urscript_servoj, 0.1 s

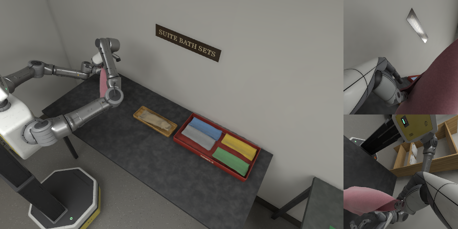R joints 83 34 -39 79 114 -97 -99, 670 -3 429, 32 41 -86, -90 40 -15, 0, tips 17 41 135, 19 54 135, 7 49 67, -11 47 60. L joints 63 40 -79 68 7 29 131, 746 -3 251, -25 -89 -38, -91 35 -21, 13, tips 15 -30 134, 17 -71 135, 7 -47 81, -11 -43 71. Torso joints 781. Base. Camera -105 -1062 1433, 55 33 -77, 57 -82 6
servoj([1.4504, 0.5906, -0.6834, 1.3708, 1.9912, -1.6954, -1.7356]) # right
rq_move(255) # right
set_thumb([0.017, 0.041, 0.135]) # right
set_index([0.019, 0.054, 0.135]) # right
set_middle([0.007, 0.049, 0.067]) # right
set_ring([-0.011, 0.047, 0.060]) # right
servoj([1.0990, 0.6989, -1.3818, 1.1823, 0.1294, 0.5102, 2.2837]) # left
rq_move(223) # left
set_thumb([0.015, -0.030, 0.134]) # left
set_index([0.017, -0.071, 0.135]) # left
set_middle([0.007, -0.047, 0.081]) # left
set_ring([-0.011, -0.043, 0.071]) # left
set_torso([0.781])
set_base([0.000, 0.000, 0.0000])

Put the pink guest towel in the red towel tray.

set_thumb([0.020, 0.065, 0.125]) # right
set_index([0.022, 0.031, 0.124]) # right
set_middle([0.007, 0.048, 0.068]) # right
servoj([1.0993, 0.6941, -1.3792, 1.1928, 0.1279, 0.4951, 2.2838]) # left
rq_move(224) # left
set_index([0.016, -0.072, 0.135]) # left
set_middle([0.007, -0.048, 0.080]) # left
set_ring([-0.011, -0.043, 0.070]) # left
set_base([0.000, 0.000, 0.0001])
